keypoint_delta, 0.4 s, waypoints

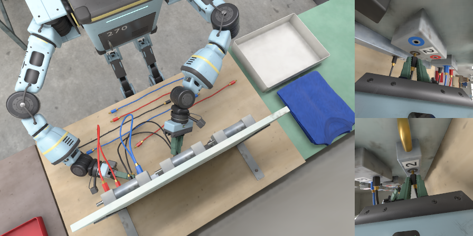R -161 927 37, 97 6 -24, -7 100 -5, 15. L 18 823 133, -10 58 -81, -68 -63 -37, 15. Base. Camera 1853, 3 95 30, 100 -3 0

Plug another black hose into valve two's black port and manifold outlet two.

R502499498499514497501484499 L508501484510508505490489494 B500500500
